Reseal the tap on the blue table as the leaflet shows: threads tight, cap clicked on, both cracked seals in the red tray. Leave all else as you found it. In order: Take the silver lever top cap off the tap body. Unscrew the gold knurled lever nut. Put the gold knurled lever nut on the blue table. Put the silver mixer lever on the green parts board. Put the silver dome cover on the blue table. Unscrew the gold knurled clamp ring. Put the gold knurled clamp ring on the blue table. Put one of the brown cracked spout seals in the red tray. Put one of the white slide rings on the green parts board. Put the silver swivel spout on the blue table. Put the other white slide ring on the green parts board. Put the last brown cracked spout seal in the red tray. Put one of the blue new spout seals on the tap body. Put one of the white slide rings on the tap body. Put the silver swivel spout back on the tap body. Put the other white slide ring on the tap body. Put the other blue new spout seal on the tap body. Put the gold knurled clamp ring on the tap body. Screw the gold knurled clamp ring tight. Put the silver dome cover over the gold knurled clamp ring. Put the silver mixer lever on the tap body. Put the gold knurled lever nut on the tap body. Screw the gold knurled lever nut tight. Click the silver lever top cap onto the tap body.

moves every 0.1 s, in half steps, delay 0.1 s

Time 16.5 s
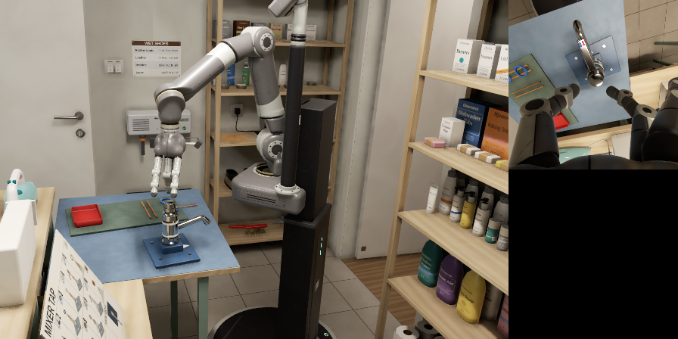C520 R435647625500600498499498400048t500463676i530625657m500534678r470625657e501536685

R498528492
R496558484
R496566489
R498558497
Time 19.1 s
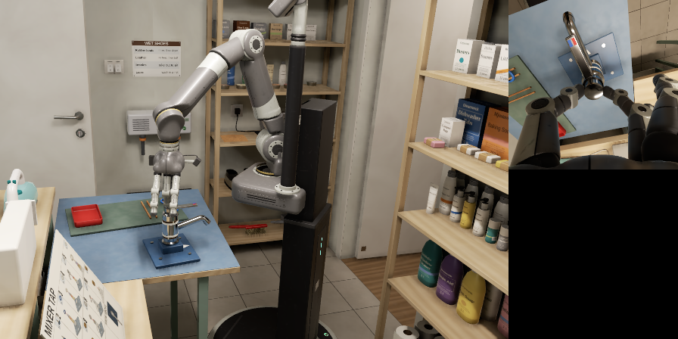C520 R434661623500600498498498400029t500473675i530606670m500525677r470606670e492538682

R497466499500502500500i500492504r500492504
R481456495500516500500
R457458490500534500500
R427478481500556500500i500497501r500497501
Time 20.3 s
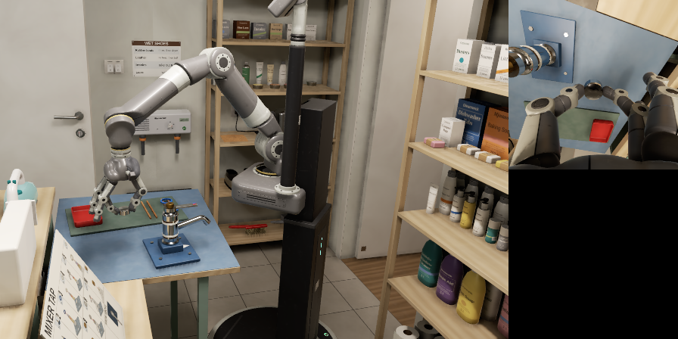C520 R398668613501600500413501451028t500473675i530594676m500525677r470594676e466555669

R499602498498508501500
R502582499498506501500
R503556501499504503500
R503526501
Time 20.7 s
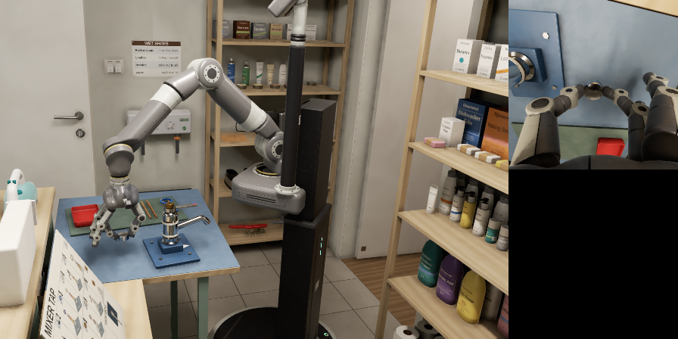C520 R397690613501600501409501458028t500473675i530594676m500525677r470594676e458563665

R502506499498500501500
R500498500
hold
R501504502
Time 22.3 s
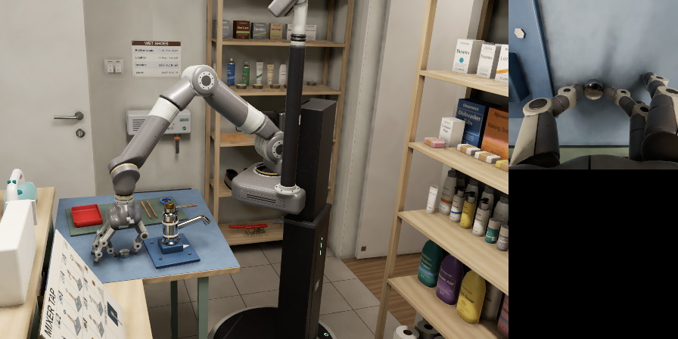C520 R398704613497600499409497459038t500469675i530594676m500530678r470594676e454568662

hold
R500496500t500498500
R500474500
R500450500i500513494r500513494
R501442502i500517491m500501500r500517491
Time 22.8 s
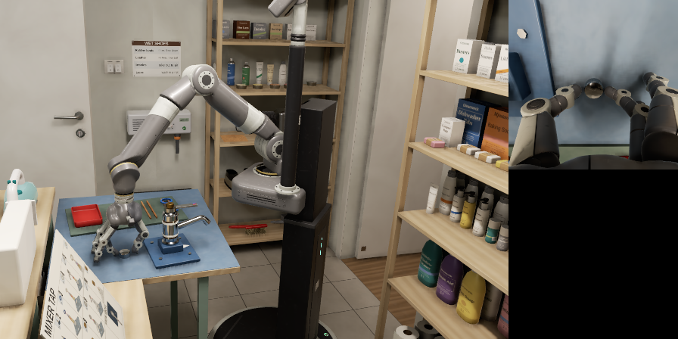C520 R397702613497600499409497459041t500466675i530594676m500531678r470594676e455567663

R501450502i500517490r500517490
R500472500500500500500t500500501i500516489r500516489
Ri500514489r500514489
Ri500511492r500511492
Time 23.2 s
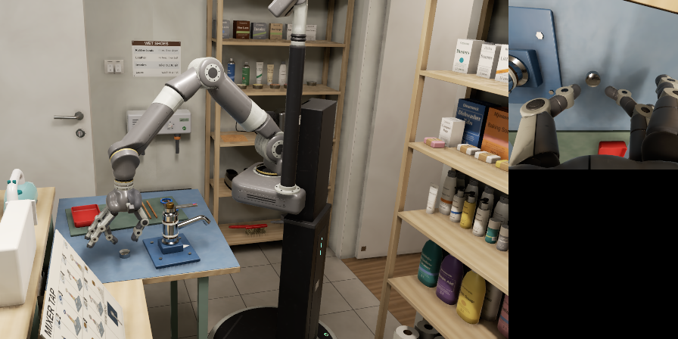C520 R398692613497600498409496459042t500466675i530613666m500532678r470613666e459562665

Ri500506495m500501500r500506495
R500496500
R500474500i500501499r500501499
R500454500
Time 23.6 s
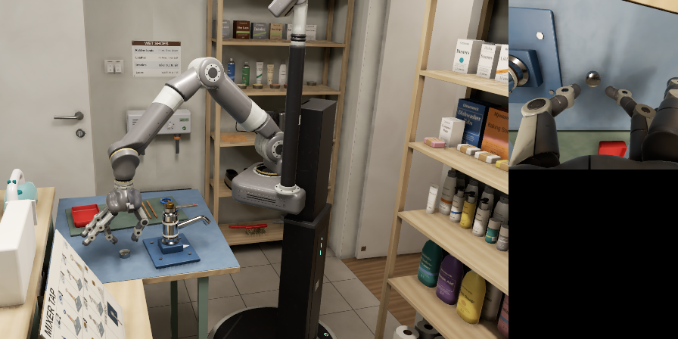C520 R398691613497600498409497459043t500466676i530624658m500532678r470624658e459562665

R500450500
R500456500t500499500
R500474500
hold
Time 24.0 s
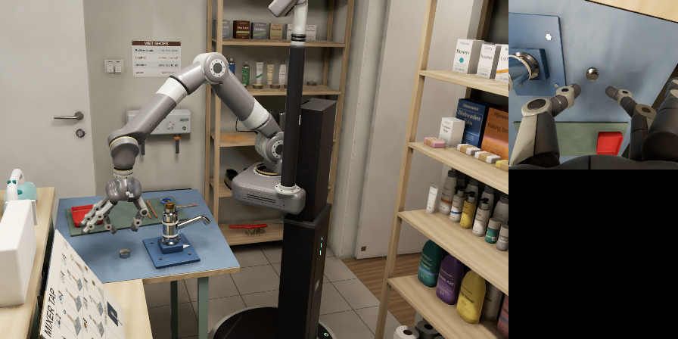C520 R398681613497600498409496459043t500466676i530624657m500533678r470624657e463557667

hold
hold
Rt500497501m500503501
Rt500483505m500517505
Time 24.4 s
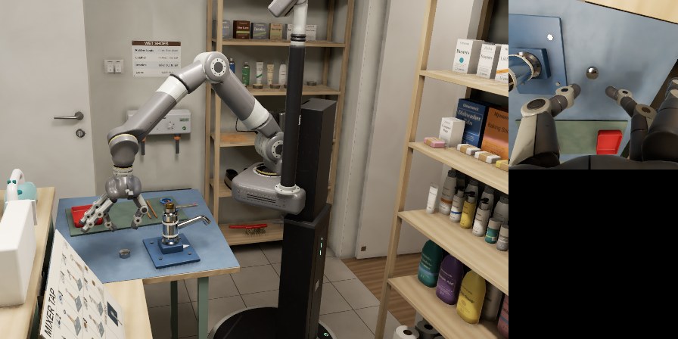C520 R398680613497600498409497459044t500465676i530624657m500533678r470624657e463557667

Rt500462505m500537505
Rt500448500m500548501
Rt500455495m500542496
Rt500473494
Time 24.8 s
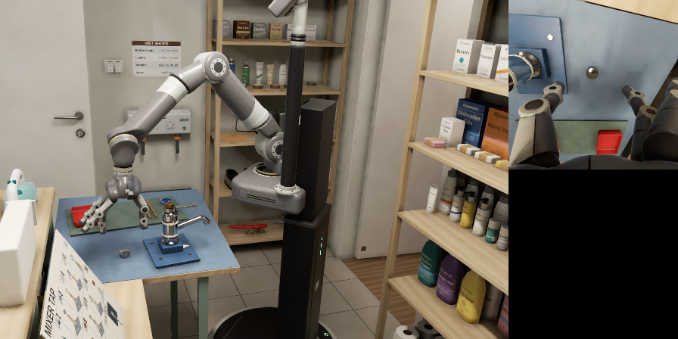C520 R398680613497600498409497459124t500426682i530624657m500574683r470624657e463557667

hold
Rt500495498m500503498
hold
R501486502500506500500t500507499m500492499
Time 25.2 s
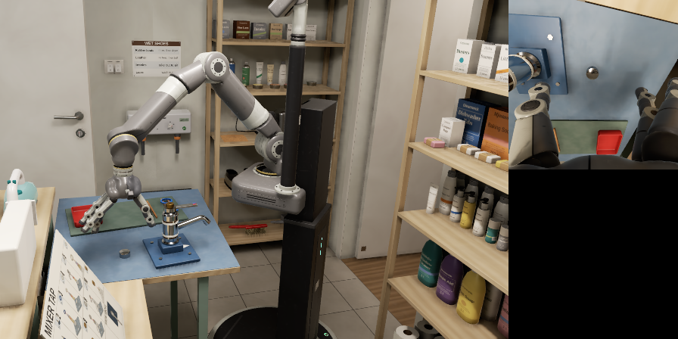C520 R398680613497600498409497459152t500408676i530624657m500590679r470624657e463557667

R501462502500514500500t500512500m500489500
R505434502500526500500m500489500
R514410504500538500500t500509499m500489500
R525410507500552500500t500508499m500489499
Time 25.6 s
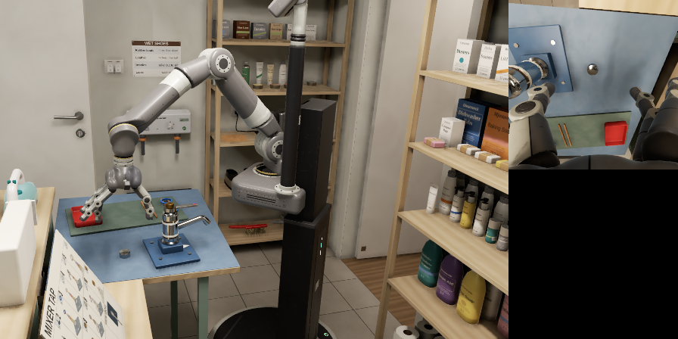C520 R398670613497600499404496474136t500419677i530624657m500578678r470624657e467554668

R534434508500566500500t500507499m500489499
R537460509502578499500t500507500m500489500
R533478506501588497500t500507500m500487500
R532488507501592497500t500507500m500487500
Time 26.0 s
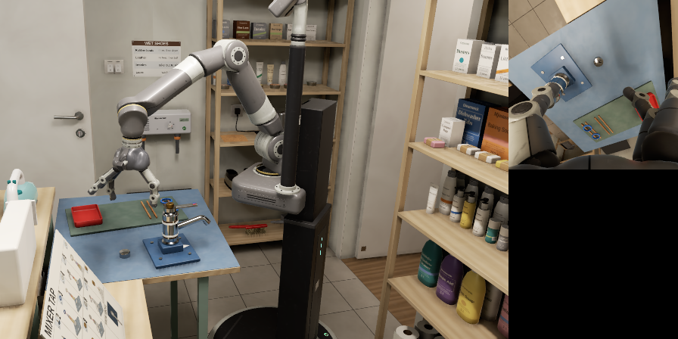C520 R406656615496600500404496528114t500427676i530624657m500564678r470625657e479546669

R533492509502594499500t500508500m500488500
R537496509500594500500t500509500m500488499
R543498510500594500500t500509500m500488494
R544500512502592499500t500510500m500488489
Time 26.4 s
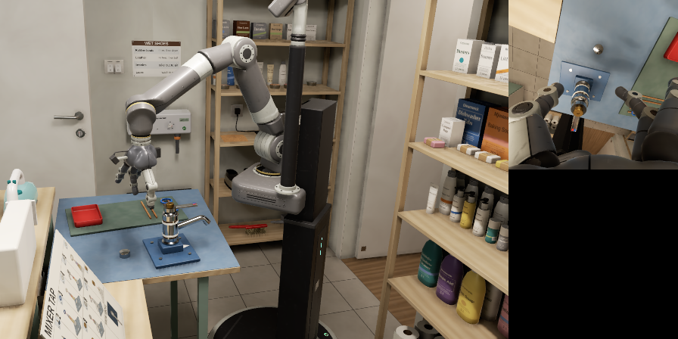C520 R413655617498600502449497586090t500436676i530624657m500549677r470625657e486543668

R545502511502592499500t500510500m500487484
R545502511500594500500t500510500m500489488
R546500513500594500500t500510499m500490493
R546500513500592500500t500511493m500497498
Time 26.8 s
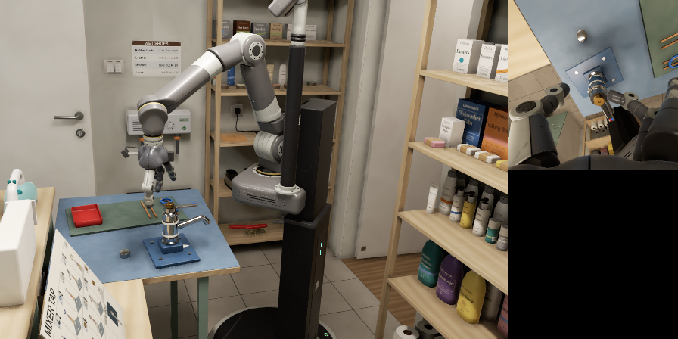C520 R424655620500600503520497598063t500446676i530624657m500533661r470625657e493540669

R544502512500590500500t500512488m500496499
R538502511501578497500t500512484
R527500508501558497500t500512487
R515500503500534500500t500509492
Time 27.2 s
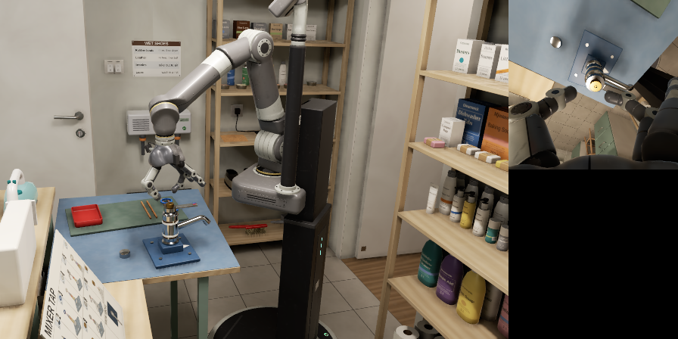C520 R433655622502600502574497567043t500462663i530624657m500529660r470625657e500538672

R508500502500512500500t500505499
R501500502t500498505i500498502m500493498r500498502
R498500501t500494504i500501500m500499500r500501500
Rt500503499
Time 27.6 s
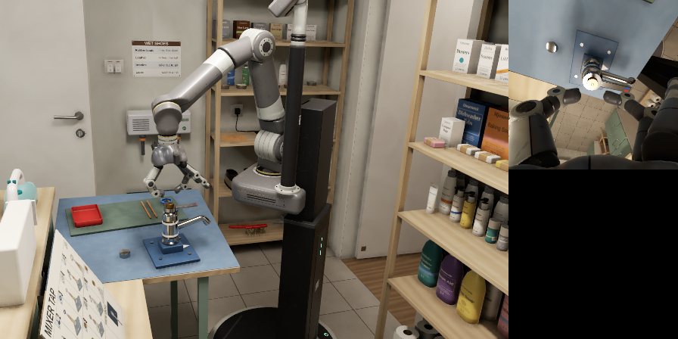C520 R434655623502600502581497559035t500466660i530624658m500525659r470624658e501537673

R500510500m500503501
R500528500
R498538501
R500538500
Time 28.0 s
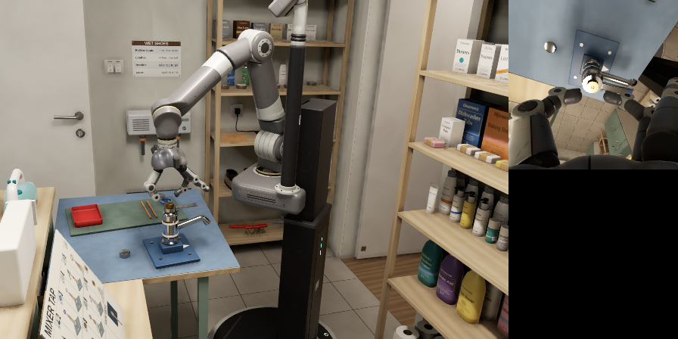C520 R434660623503600502581497559034t500470658i530624658m500527660r470624657e500538672

R501526502
R501512502
hold
hold
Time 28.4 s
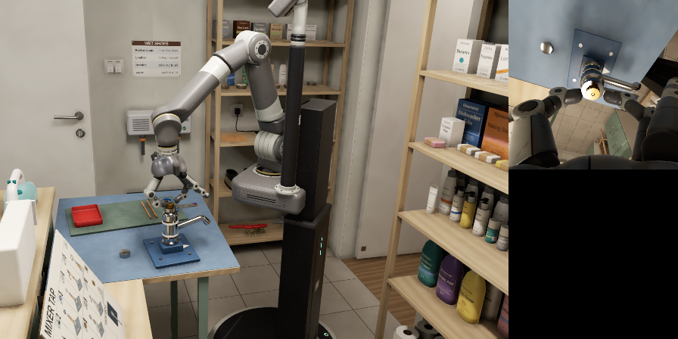C520 R434665623503600502581497559034t500470658i530624658m500527660r470624658e498539670

Rt500505500m500495500
hold
Rm500495500
Rt500503500m500495500
Rt500503499m500495500
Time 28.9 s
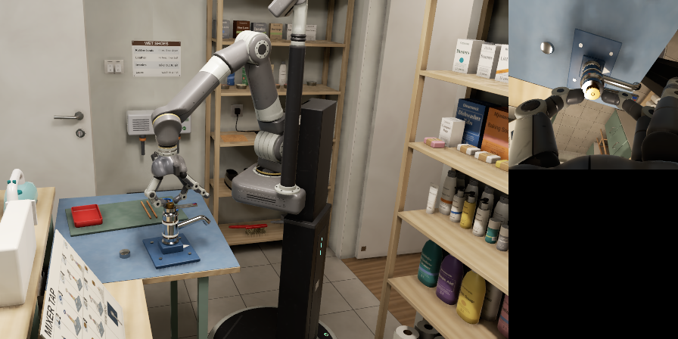C520 R434664623503600502581497559025t500474658i530624658m500523660r470624658e498539670

Rm500495500
Rt500504499m500495500
Rt500504500m500499500
Rt500504500m500501500
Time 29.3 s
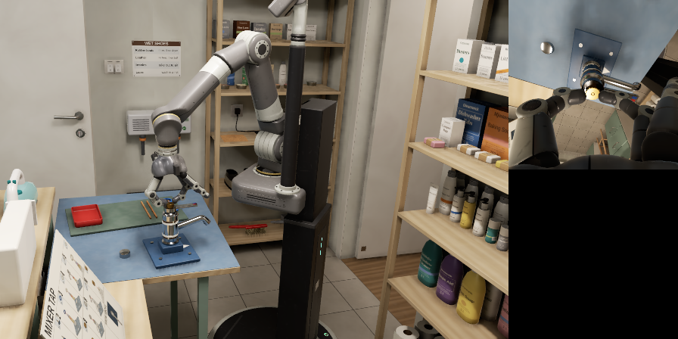C520 R434664623503600502581497559018t500477658i530624658m500518660r470624658e498539670

Rt500499500m500499499
Rt500501499i500499501m500493497r500499501
R500500500t500504497i500495504m500488494r500495504
Rt500507496i500491507m500485493r500491507
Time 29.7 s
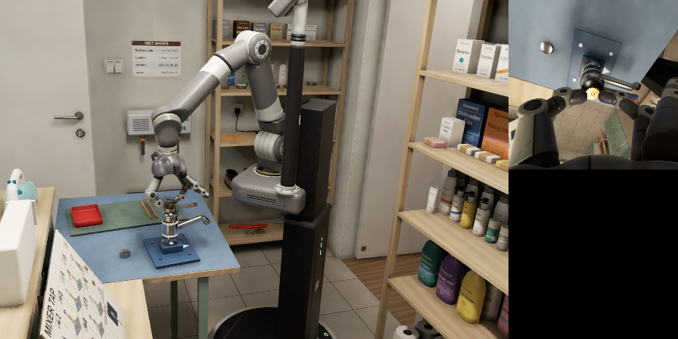C520 R434664623503600502581497559017t500478658i530624658m500518660r470624658e498539670

Ri500492507m500486493r500492507
Rt500508496i500492506m500485493r500492506
Ri500492506r500492506
Ri500492505r500492505
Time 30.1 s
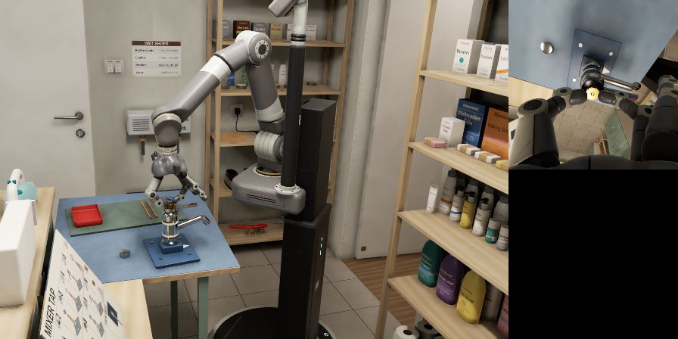C520 R434664623503600502581497559016t500478658i530614666m500518660r470614666e498539670

Ri500492505r500492505
Ri500493504r500493504
R499500498500476500500i500493504r500493504
R499500498500434500500
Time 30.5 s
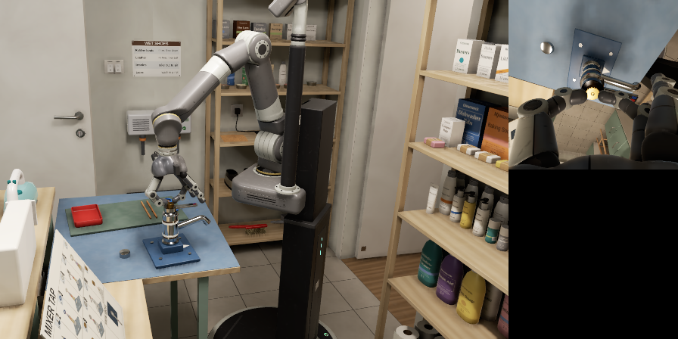C520 R434664623503600502579497561016t500478658i530604672m500518660r470604672e498539670

R499500498500404500500i500495502r500495503
R499500498500398500500
R500500500500398500500i500496502r500497501
R500500500500398500500i500496502r500499500
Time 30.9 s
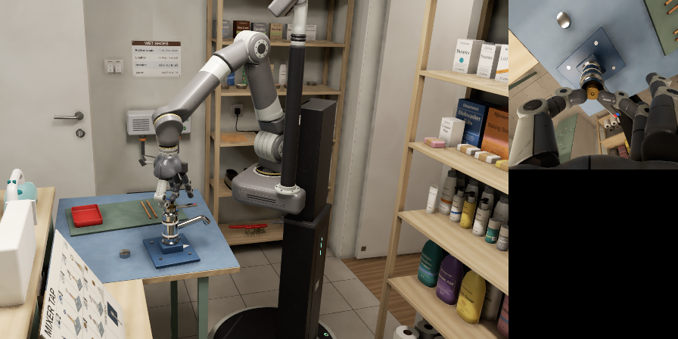C520 R434664623501600503520497598016t500478658i530598675m500518660r470599675e497539671

R500500500500400500500
R500500500500402500500r500497501
R500500500500400500500
R500500500500402500500
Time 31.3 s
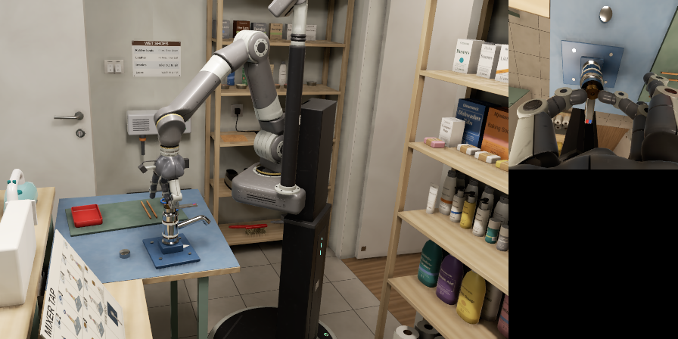C520 R434664623498600503445497583016t500478658i530595676m500518661r470597675e497538673

R500500500500404500500
R500500500500406500500
R500500500500406500500
R501500502500406500500
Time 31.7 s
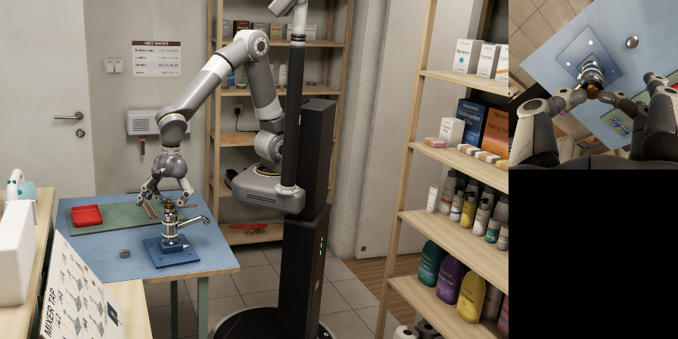C520 R434664623497600501403496523016t500478658i530595676m500518661r470595676e496538676

R501500502500406500500
R501500502500408500500
R499500503500410500500
R499500503500410500500
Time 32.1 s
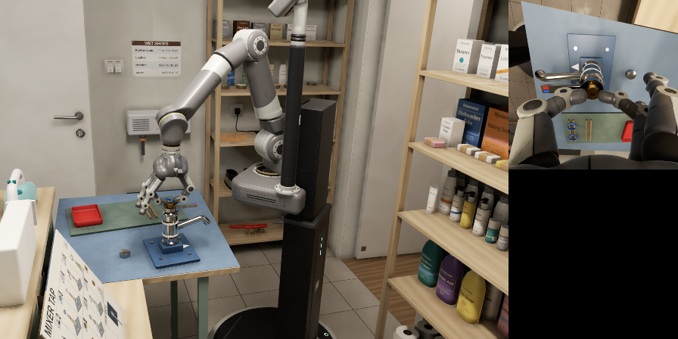C520 R434664622497600498412496452016t500478658i530595676m500518661r470595676e496538678

R499500503500408500500e497500502
R498500501500408500500
R498500501500410500500
R498500501500410500500
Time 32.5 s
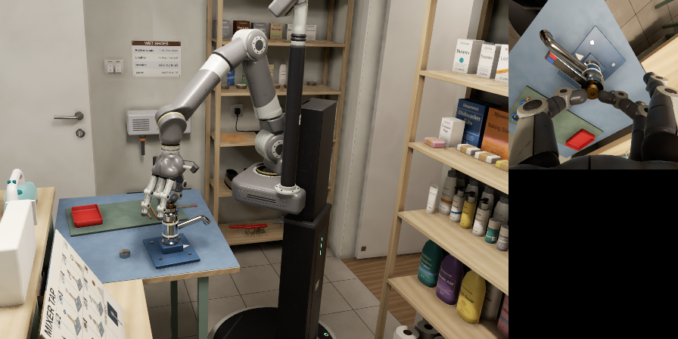C520 R434664622499600496465496406016t500478658i530595676m500518661r470595676e495538679

R498500501500408500500
R498500501500408500500
R498500501500406500500
R498500501500404500500
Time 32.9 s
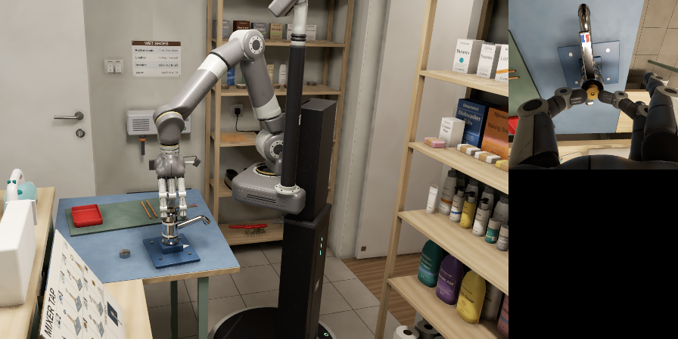C520 R434664622501600496536496407016t500478658i530595676m500518661r470595676e492538681

R498500501501404502500
R498500501501402502500
R498500501500400500500
R497500499500404500500
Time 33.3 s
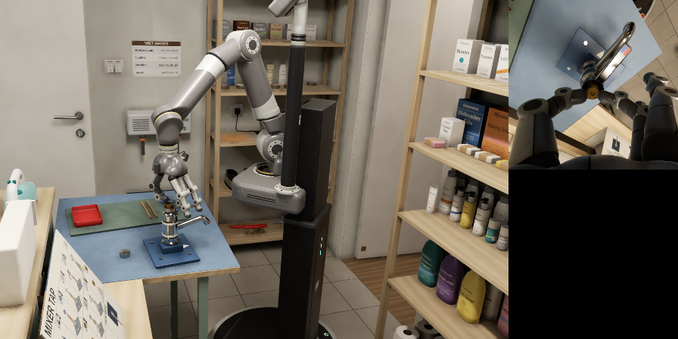C520 R434664623503600498590497457016t500478658i530595676m500518661r470595676e489539683

R497500499500440500500
R497500499500480500500
hold
hold
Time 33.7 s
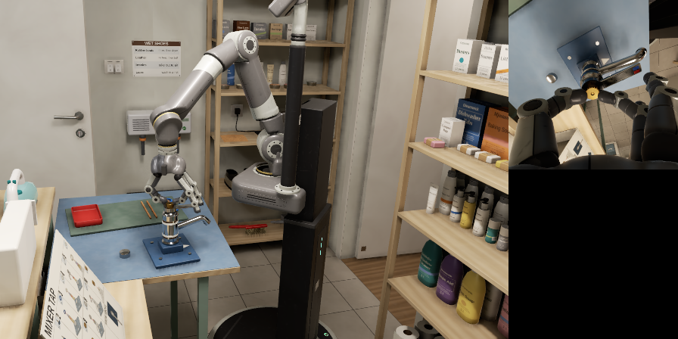C520 R434664623504600500600496494016t500478658i530595676m500518661r470595676e487540684

R497500499500500500500t500504498m500491496
R497500499500498500500t500501500m500499500
R497500499500496500500t500499500m500501500
R497500499500504500500t500497500m500503500
R500502500500542500500t500495500m500504500
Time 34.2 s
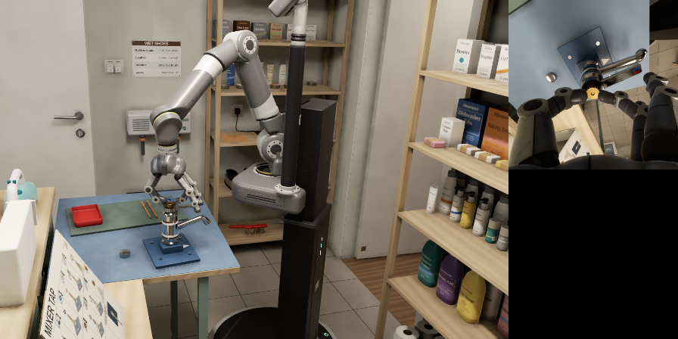C520 R434664623504600500600496496016t500478658i530595676m500518661r470595676e487540684

R500500500500582500500t500496500m500504500
R500500500501598502500
R500500500500598500500i500513493r500513493
R500500500500596500500t500501500i500517491m500501499r500520489
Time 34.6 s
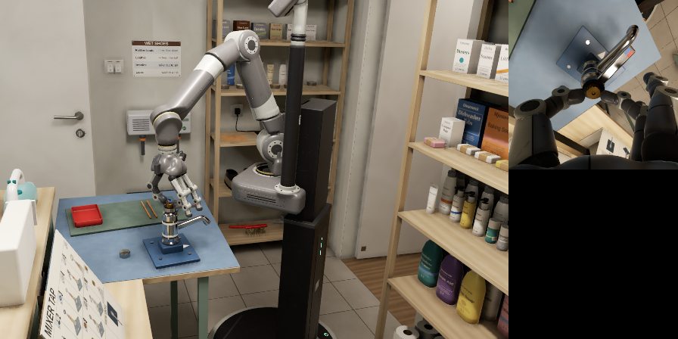C520 R434664623503600498584497446025t500474658i530595676m500522661r470595676e489539683

R500500500500596500500i500521487r500522486
R501500502500596500500t500501500i500516489r500516489
R501498502500594500500i500512491r500511491
R500498500500592500500i500508493r500507494
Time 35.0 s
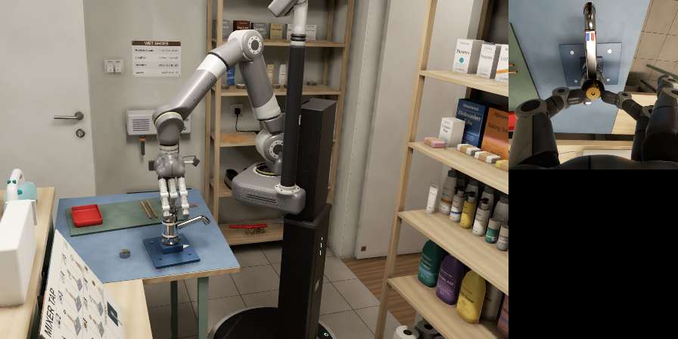C520 R434664623501600497524497403025t500475658i530616664m500523660r470617663e492538681

R500500500500592500500i500505496
R500500500500592500500i500503497r500502498
R500500500500592500500i500505496
R501500502500592500500
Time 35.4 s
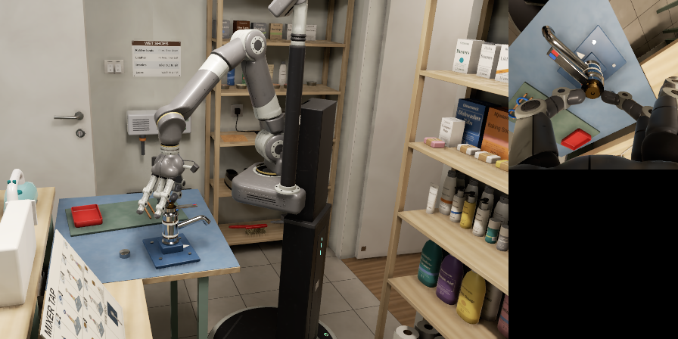C520 R434664623498600497454497411025t500475658i530622660m500523660r470624657e494538679

R501500502500592500500i500503497
R502500499498592501500i500500499r500501500
R502500499498592501500
R500498500500592500500
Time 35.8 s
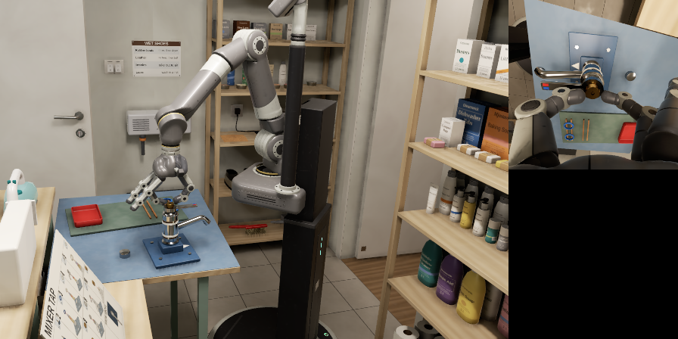C520 R434664623497600499407496464025t500475658i530625657m500523660r470625657e496538678

R500498500500592500500i500501500
R500500500500592500500
R500500500500594500500
R500500500500596500500e506502485
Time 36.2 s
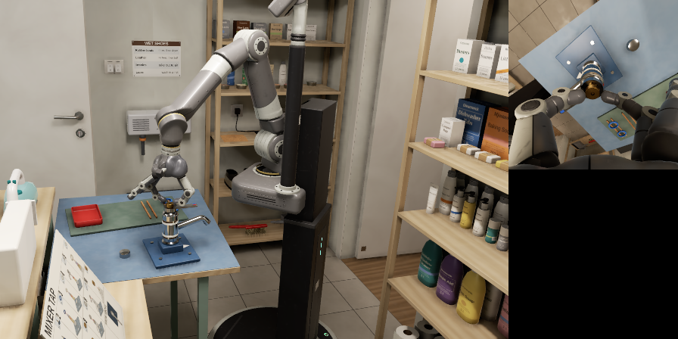C520 R434664623497600501406497535025t500475658i530626656m500523660r470625657e496538676

R500500500500596500500
R502500499500596500500
R501500502500596500500
R500500500500598500500
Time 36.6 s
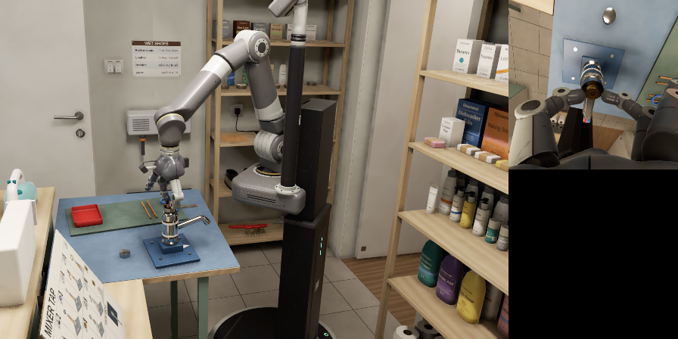C520 R434664623499600503456497590025t500475658i530625657m500523660r470625657e497538673

R500500500500600500500
R500500500500600500500
R500500500500600500500t500505500m500495500
R500500500500600500500
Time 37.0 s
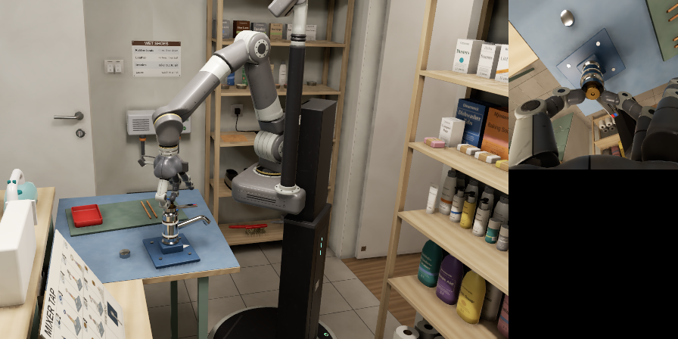C520 R434664623501600503532497595025t500475658i530625657m500523660r470625657e497539671

R500500500500592500500m500495500
R500500500500554500500t500503500m500495500
Rt500498500m500499500
R500500500500498500500t500501498i500498501m500494497r500498502
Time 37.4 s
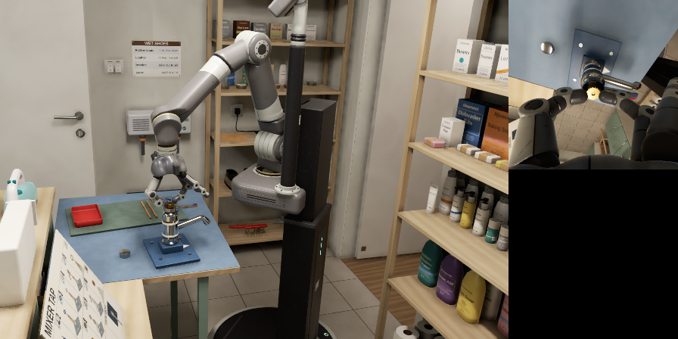C520 R434664623503600502582497557017t500479658i530625657m500519660r470625657e498539670

R500500500500488500500t500505496i500494505m500490494r500494505
R500500500500450500500t500507496i500491507m500487493r500493506
R500500500500412500500i500492506r500492506
R500500500500398500500t500508496i500494504m500486493r500492506
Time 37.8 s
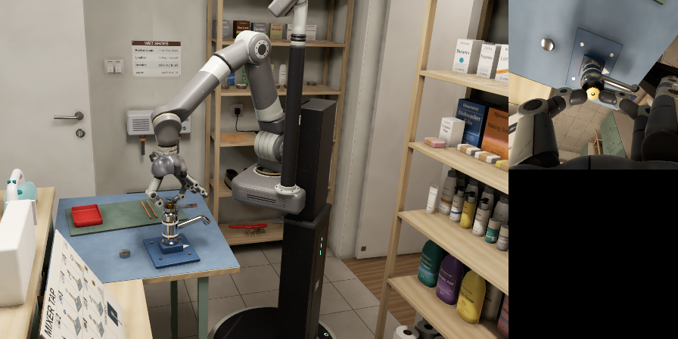C520 R434664623503600502571497570017t500478657i530616664m500519660r470620661e497539670

R500500500500396500500i500498502r500492506
R500500500500396500500r500492505
R500500500500400500500i500502499r500492505
R500500500500400500500r500492505
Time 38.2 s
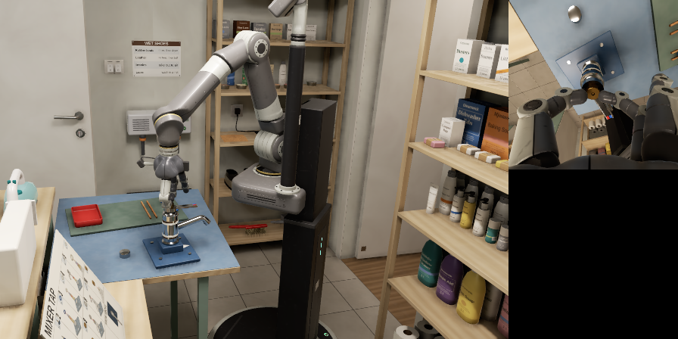C520 R434664623500600503498497600017t500479658i530608670m500519660r470611668e497539672

R500500500500400500500r500492505
R498500501500402500500r500492505
R498500501500404500500
R498500501500404500500
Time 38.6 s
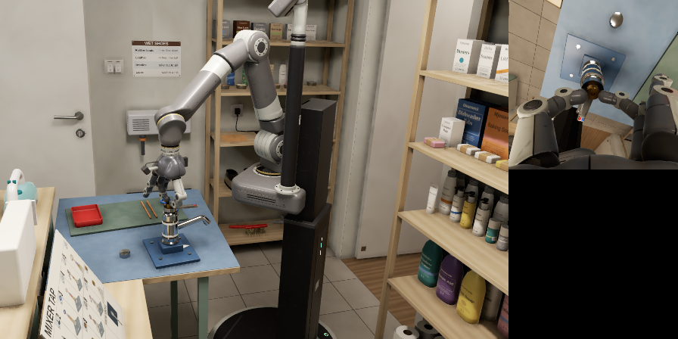C520 R434664623498600502429497570017t500478658i530607671m500518660r470601674e496538674

R498500501500406500500
R498500501500406500500
R498500501500406500500
R498500501500408500500
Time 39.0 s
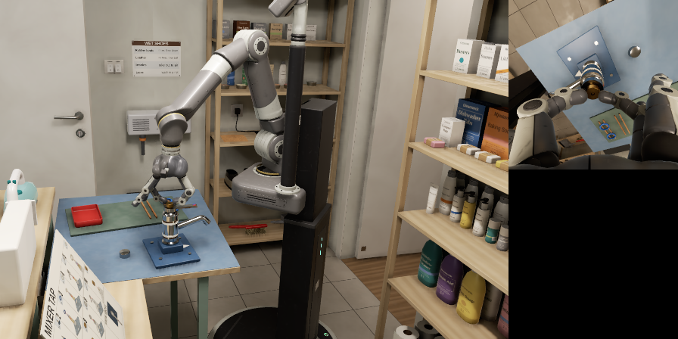C520 R434664623497600500400497503017t500478658i530607671m500518660r470598675e496538677

R498500501500410500500
R498500501500410500500e501500502
R498500501500410500500
R498500501500408500500
